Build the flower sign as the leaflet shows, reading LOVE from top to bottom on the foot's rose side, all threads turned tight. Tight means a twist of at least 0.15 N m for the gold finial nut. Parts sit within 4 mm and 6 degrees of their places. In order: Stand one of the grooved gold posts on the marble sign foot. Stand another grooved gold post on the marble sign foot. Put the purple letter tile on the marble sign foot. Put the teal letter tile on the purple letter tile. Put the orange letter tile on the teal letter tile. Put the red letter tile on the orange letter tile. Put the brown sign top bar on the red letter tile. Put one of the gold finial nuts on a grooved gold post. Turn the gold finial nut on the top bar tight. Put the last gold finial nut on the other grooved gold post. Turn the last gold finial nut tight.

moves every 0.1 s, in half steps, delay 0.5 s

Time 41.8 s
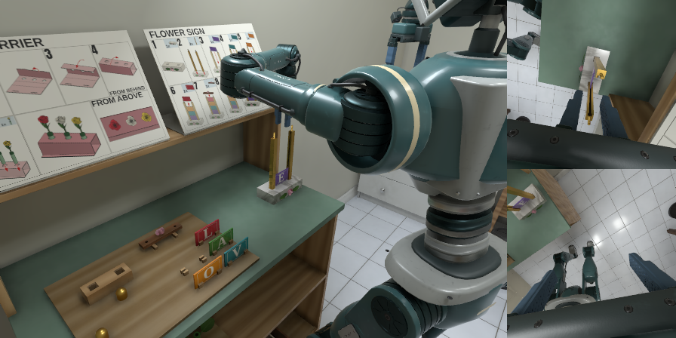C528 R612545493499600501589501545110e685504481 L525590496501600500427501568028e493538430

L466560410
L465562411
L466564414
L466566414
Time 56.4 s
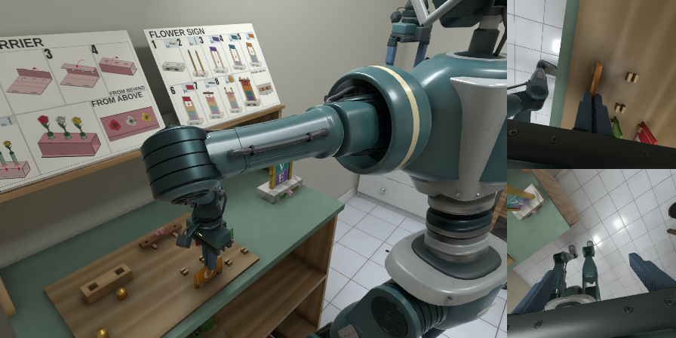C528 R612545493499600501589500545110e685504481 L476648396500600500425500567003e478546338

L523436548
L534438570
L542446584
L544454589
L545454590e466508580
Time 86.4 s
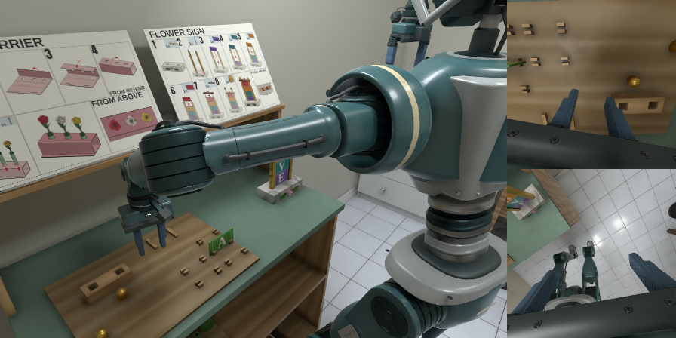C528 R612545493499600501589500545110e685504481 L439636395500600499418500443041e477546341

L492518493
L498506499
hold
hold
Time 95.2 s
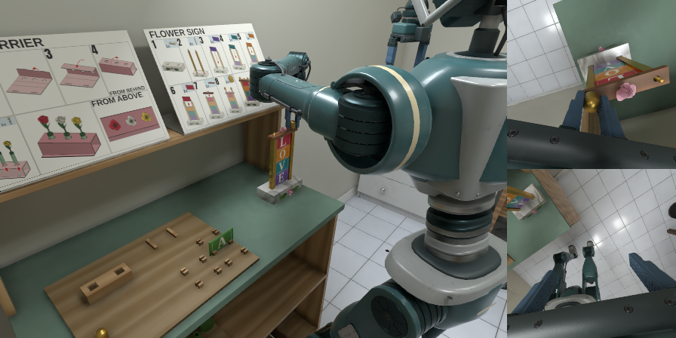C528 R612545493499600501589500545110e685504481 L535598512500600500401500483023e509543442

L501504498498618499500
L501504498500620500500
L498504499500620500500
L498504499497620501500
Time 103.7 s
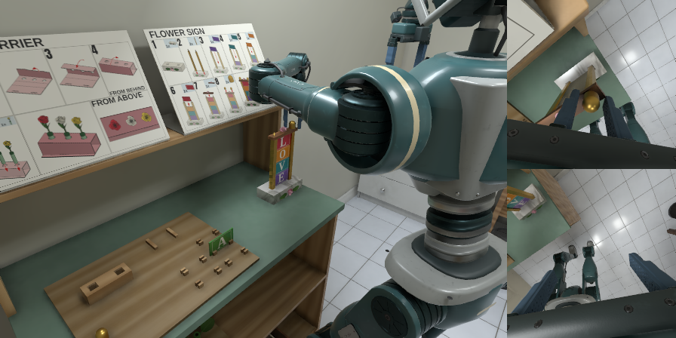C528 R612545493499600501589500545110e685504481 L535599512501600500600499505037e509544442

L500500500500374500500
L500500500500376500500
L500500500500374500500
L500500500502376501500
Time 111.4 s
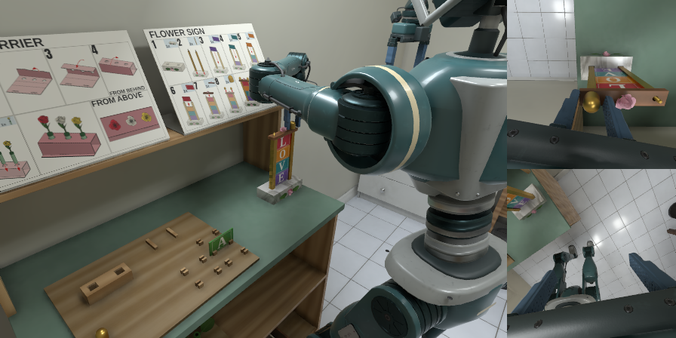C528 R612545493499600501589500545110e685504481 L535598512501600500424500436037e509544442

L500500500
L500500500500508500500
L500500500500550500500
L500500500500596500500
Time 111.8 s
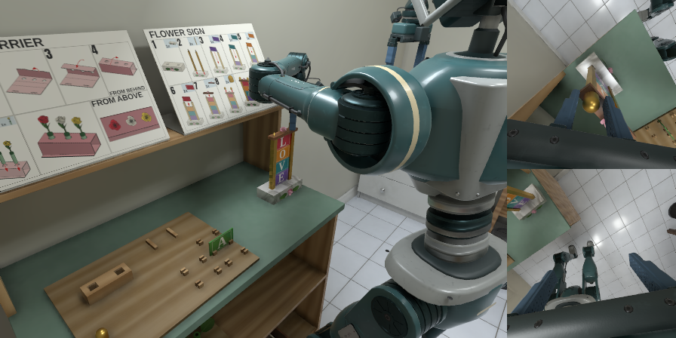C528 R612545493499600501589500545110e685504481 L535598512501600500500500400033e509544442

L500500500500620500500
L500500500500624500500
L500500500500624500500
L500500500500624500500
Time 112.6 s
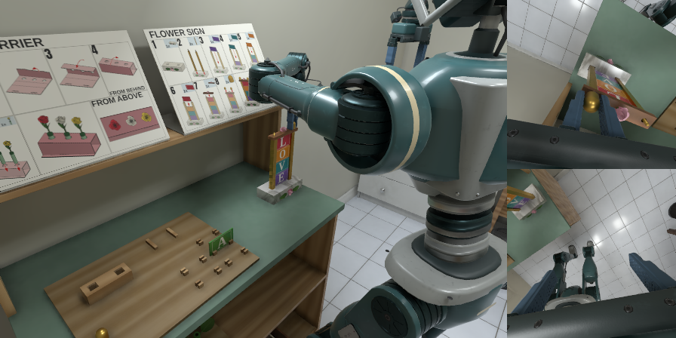C528 R612545493499600501589500545110e685504481 L535598512501600500439500421023e509544442

L500500500500626500500
L501500498500626500500
L501500498500624500500
L500500500500626500500
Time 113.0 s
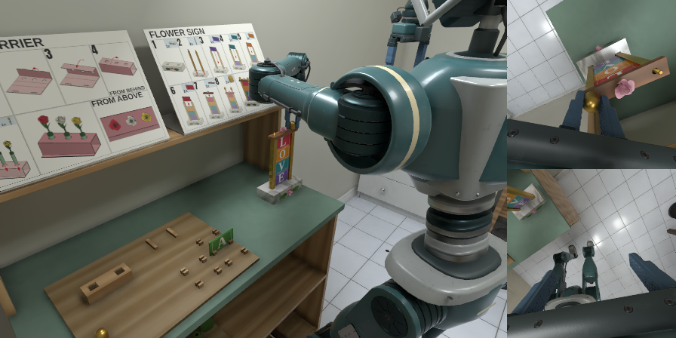C528 R612545493499600501589500545110e685504481 L535598512501600500400501497023e509544442

L500500500498626499500
L500500500498626499500
L503500499500626500500
L501500498500626500500
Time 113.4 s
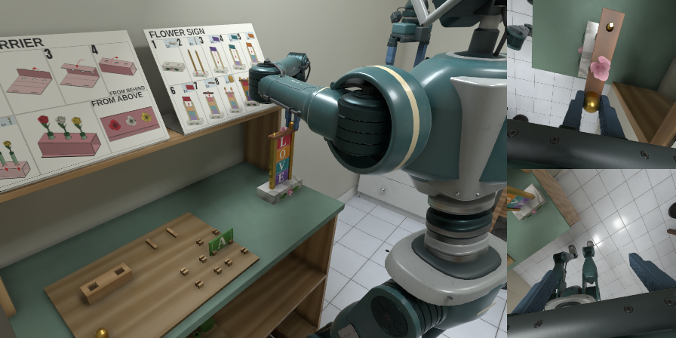C528 R612545493499600501589500545110e685504481 L535598512500600500436500577023e509544442

L500500500500624500500
L500500500499626502500
L500500500499628502500
L500500500500620500500
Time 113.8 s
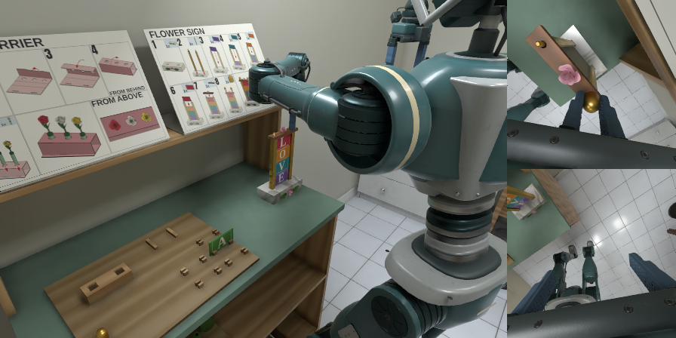C528 R612545493499600501589500545110e685504481 L535598512501600500520500598023e509544442

L500500500498578499500
hold
L500500500500506500500
hold
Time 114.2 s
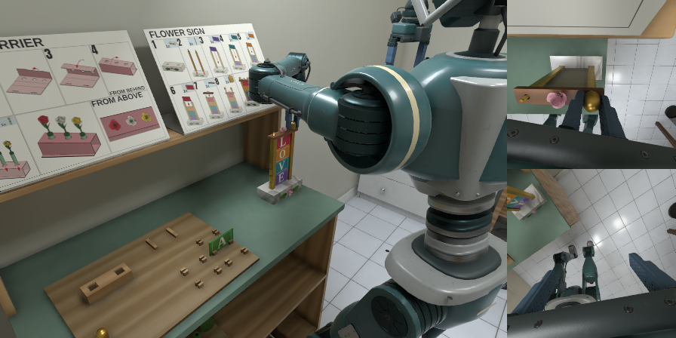C528 R612545493499600501589500545110e685504481 L535599512500600500589500546024e509544442

hold
L500500500500502500517
hold
hold
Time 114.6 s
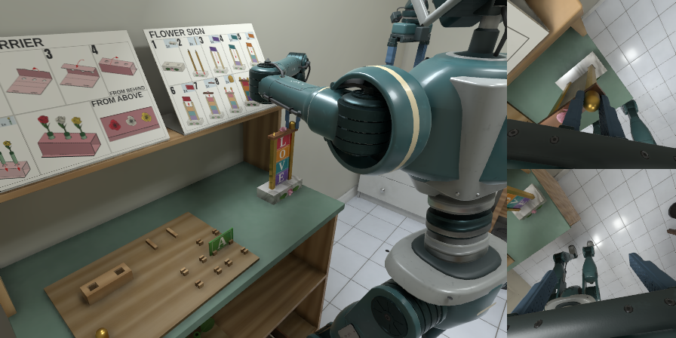C528 R612545493499600501589500545110e685504481 L535598512501600499600499492023e509544442

hold
L500498500
L500482500
L499464497500498500500
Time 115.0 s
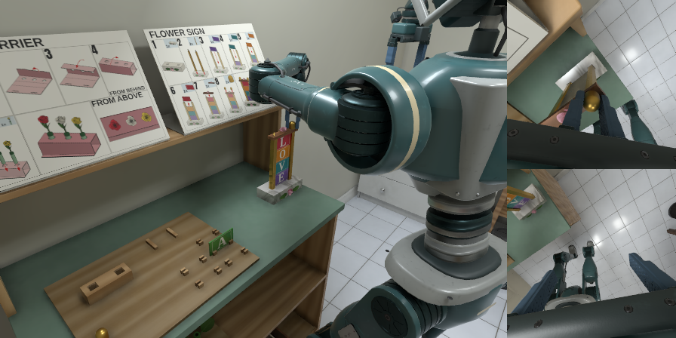C528 R612545493499600501589500545110e685504481 L535598512501600500600499491027e509544442

L491446488500492500500
L479440472500484500503
L460464445500472500500
L446500421500462500500
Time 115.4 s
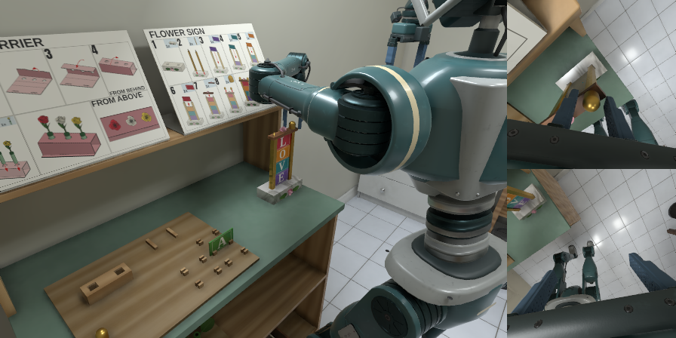C528 R612545493499600501589500545110e685504481 L535598512501600500600499490040e509544442

L438524412500456500500
L437528409500454500500
L439532410498454499500
L438534412498456499500
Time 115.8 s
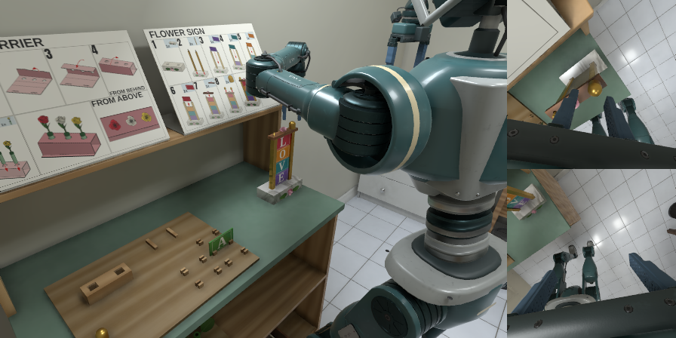C528 R612545493499600501589501545110e685504481 L534589510501600500600499496041e506539440

L438538412498456499500
L438536412499454502500
L440534411499454502500e458508405
L440534411498456499500e466506402
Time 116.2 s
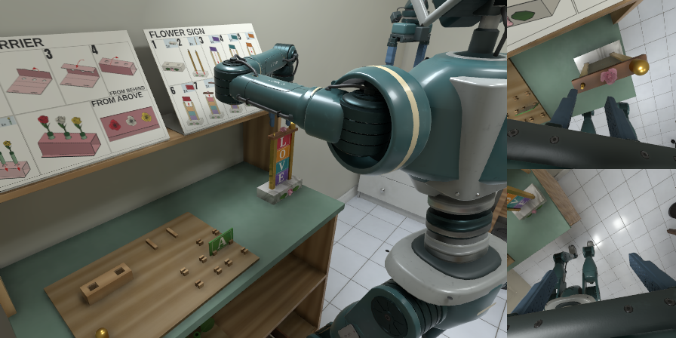C528 R612545493499600501589501545110e685504481 L521591492500600501597500525043e488541425

L439534413498456499500
L438536412500454500500
L439534413500456500500
L438534412500456500500
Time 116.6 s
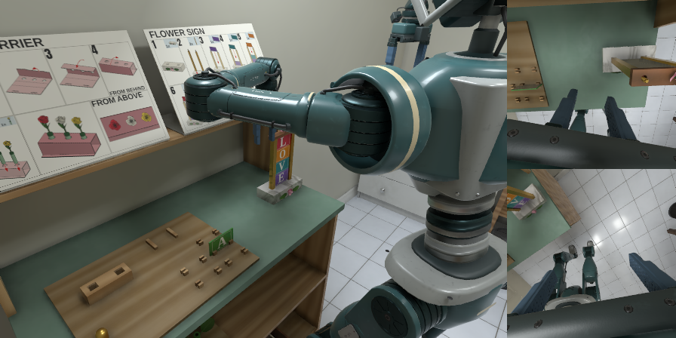C528 R612545493499600501589501545110e685504481 L510597476500600500586500551043e476544407

L439534413499456502500
L439534413499456502500
L440534411500456500500
L438534412500456500500
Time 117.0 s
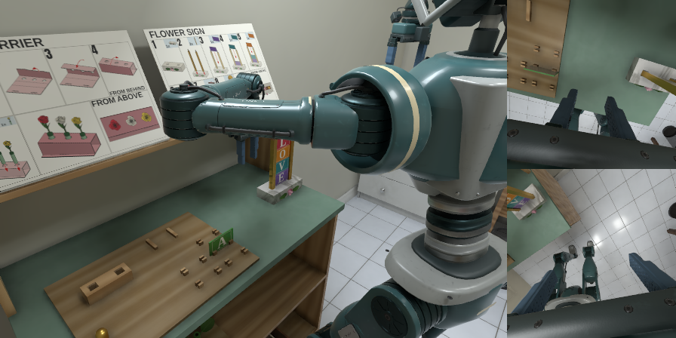C528 R612545493499600501589501545110e685504481 L496605456500600500561500579043e470546386

L438534412500456500500
L439534413500456500500
L439534413499456502500
L439534413499456502500
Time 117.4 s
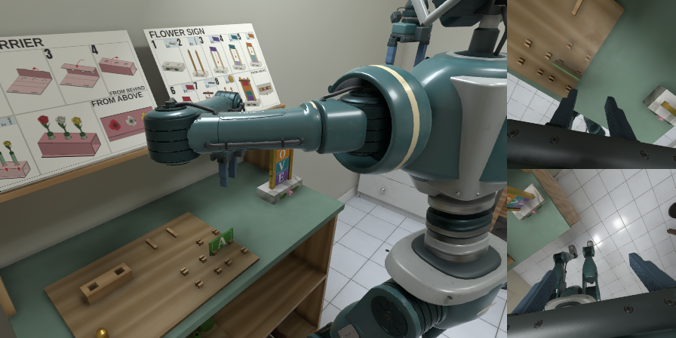C528 R612545493499600501589501545110e685504481 L483612437499600500533500594043e470548365

L440534411500456500500
L439534410500454500500
L440532411500454500500e524494458
L440534411499456502500e521496463
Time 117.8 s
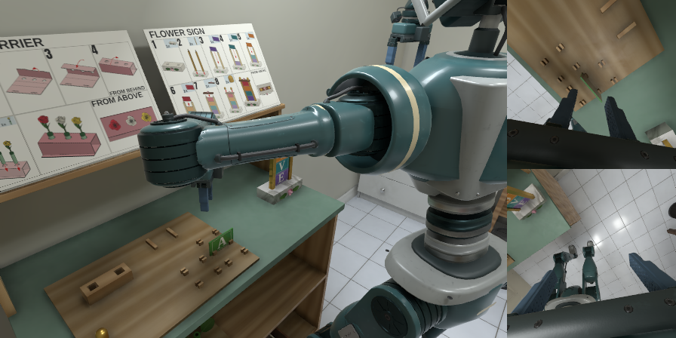C528 R612545493499600501589501545110e685504481 L472618421500600500505500600043e474546347

L441532414501456503500e518498473
L439532413502456501500
L439534413502456501500
L439534413499456502500
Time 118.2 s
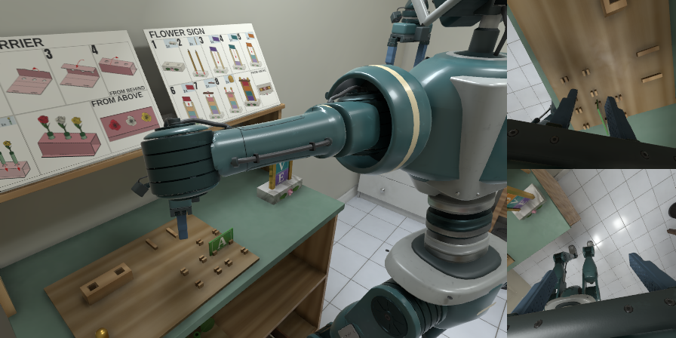C528 R612545493499600501589501545110e685504481 L457626401500600500469500595043e480544335

L439534413499456502500
L441534414500456500500
L444532417502458501500
L448530425501462503500
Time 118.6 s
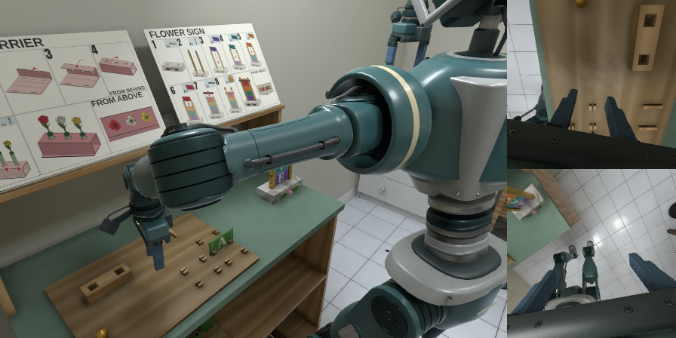C528 R612545493499600501589500545110e685504481 L445634383499600500440500580043e483543329

L466530451499476502500
L482528476499488502500
L493518492
hold
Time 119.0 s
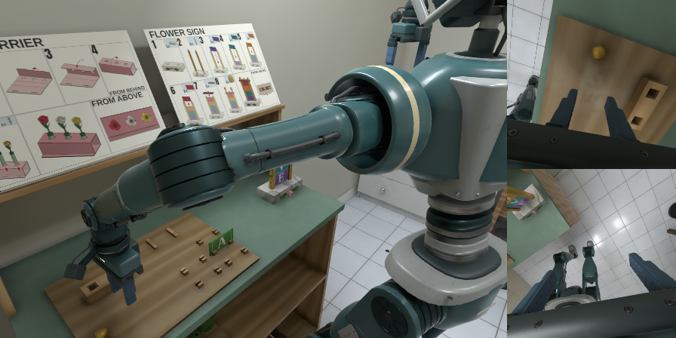C528 R612545493499600501589500545110e685504481 L432641365499600500418499557043e483543330

L500500500500500500500
hold
L501502503
L501512503
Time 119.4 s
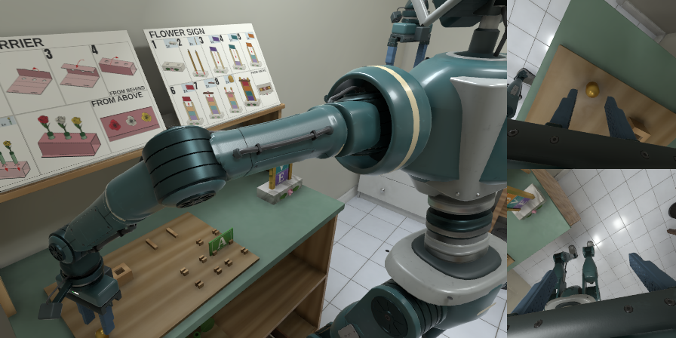C528 R612545493499600501589500545110e685504481 L424647354499600500408499540043e480545334

L502522501501500498500
L499528502
L501534503
L500530504
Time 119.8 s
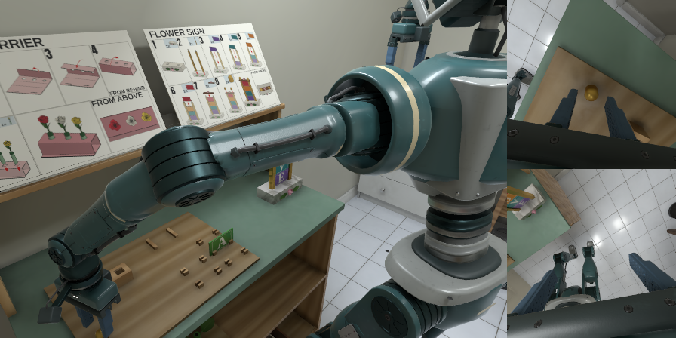C528 R612545493499600501589500545110e685504481 L424648353498600500408498539043e480545335

L501524503
hold
L501504498
hold
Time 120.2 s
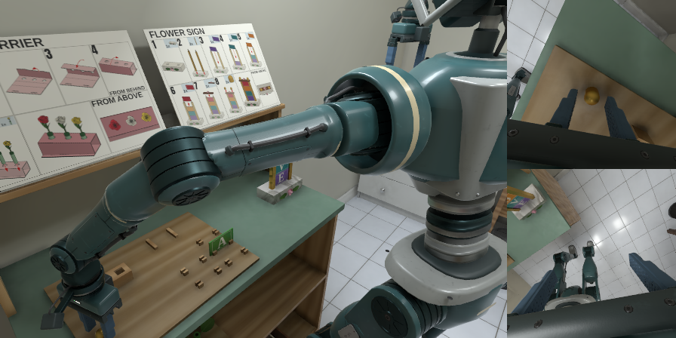C528 R612545493499600501589500545110e685504481 L424652354499600500408499539043e478547338

L500500500500500500460
L499500502500500500460
L499500502500500500461
hold
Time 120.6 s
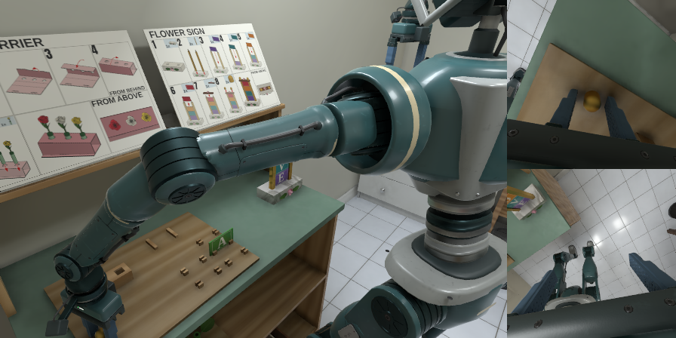C528 R612545493499600501589500545110e685504481 L424657354499600500408499539043e476549342

hold
hold
hold
hold
L500482500
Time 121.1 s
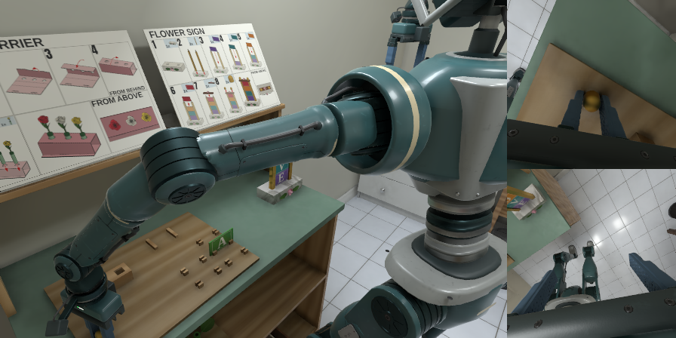C528 R612545493499600501589500545110e685504481 L424657354499600500408499539023e476549342

L504462505501498498500
L518448524501486498500
L534444549502472501500
L546446572502462501500
L554452583500456500500
L558458588501452498500
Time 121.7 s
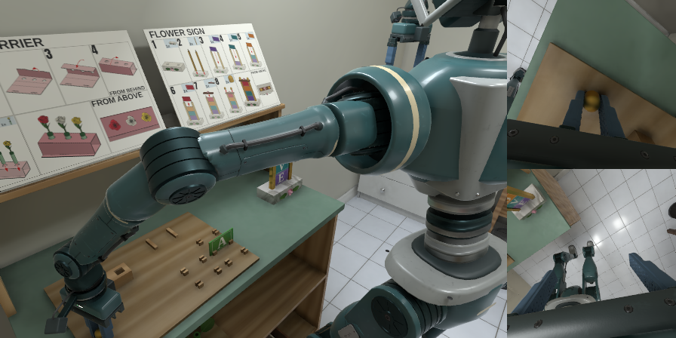C528 R612545493499600501589500545110e685504481 L424654354499600500408499539023e477548341

L560460589501450498500
L558460588501450498500
L560460589501450498500
L558460588501452498500
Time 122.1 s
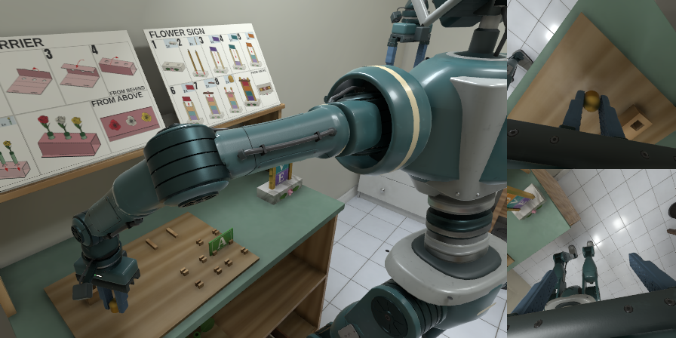C528 R612545493499600501589500545110e685504481 L432643365499600501402499520023e481544332

L560458589500452500500
L558458588500452500500
L560458589501450498500
L558458588501450498500
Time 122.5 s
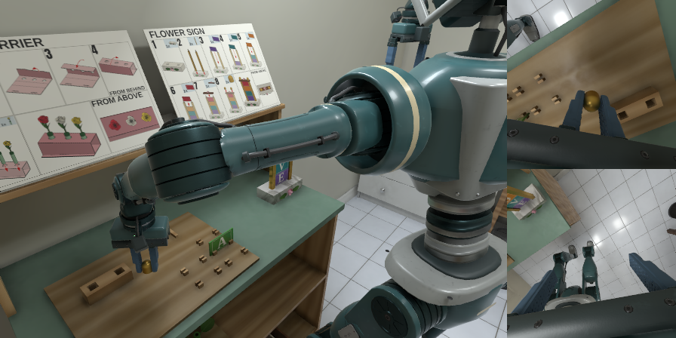C528 R612545493499600501589500545110e685504481 L444634384499600500401499485023e482542331

L559458591501452498500
L560460589500452500500
L558460588500452500500
L558458588500452500500e474508575
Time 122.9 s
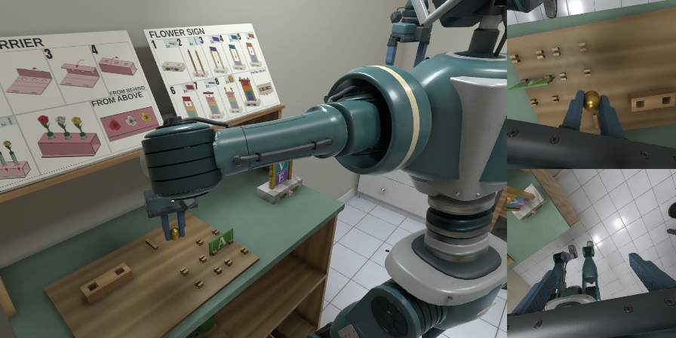C528 R612545493499600501589500545110e685504481 L456626402499600500412499453023e480543335

L560458589501452498500e476502578
L560458589503452499500
L558460588501452498500
L560458589501450498500
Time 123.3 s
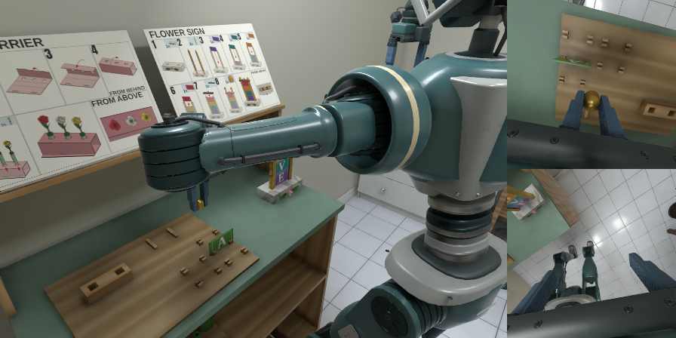C528 R612545493499600501589500545110e685504481 L469617420500600500433500425023e475546345

L558458588500452500500
L559458586500452500500
L560458589500452500500
Re500500500 L558458588500452500500e520484603
